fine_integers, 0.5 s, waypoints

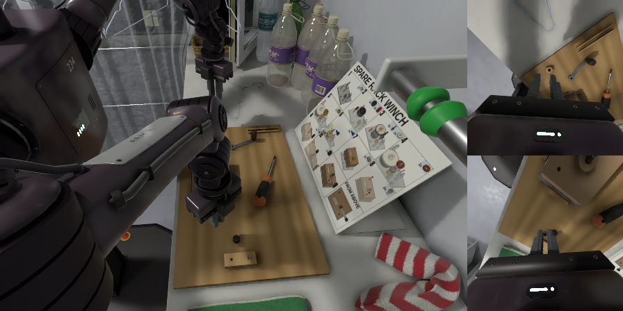R 400 -155 101, 1 -1 -100, 78 63 0, 8. L 415 270 155, 0 0 -100, 76 -65 0, 19. Base. Camera 411 -460 626, 6 69 -72, 100 -9 0
39994,-15534,10099,13522,28230,-35,786,41505,27020,15540,28498,13216,-5,1869,0,0,0

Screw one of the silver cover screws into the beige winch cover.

35999,-5630,10145,9805,29808,61,1,41495,27145,15533,28485,13211,-5,1869,-3,0,-3
